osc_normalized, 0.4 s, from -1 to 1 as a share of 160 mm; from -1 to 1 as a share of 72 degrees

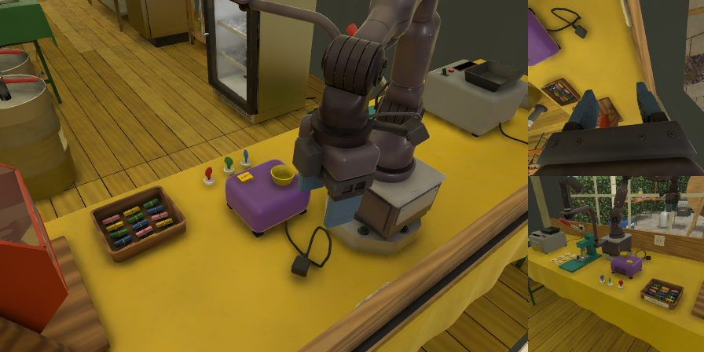R 361 151 373, 2 -2 -100, 21 98 -2, 60. Camera 649 398 708, -47 -62 -63, -81 58 3

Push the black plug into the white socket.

[-0.105, -0.155, -0.435, -0.044, -0.044, -0.468, -0.28]
